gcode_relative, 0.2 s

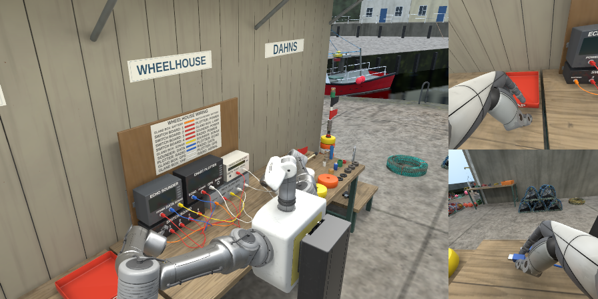R 413 -736 55, -12 -63 -77, -98 19 0, 2, tips 16 36 134, 18 62 135, 7 48 70, -11 45 62. L 499 343 253, 17 -38 -91, -91 -41 0, 16, tips 15 -28 134, 16 -74 135, 7 -47 80, -11 -44 71. Base. Camera -442 903 1168, 61 -69 -38, -76 -65 -3

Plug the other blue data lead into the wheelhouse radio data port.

T1 G91 G1 X0.2 Y-0.2 Z-0.3 A0.0 B0.0 C0.0 S0.0
T1 M100 (middle) 0.0 1.0 -0.9
T2 G91 G1 X0.3 Y-0.3 Z0.0 A0.0 B0.0 C0.0 S15.9
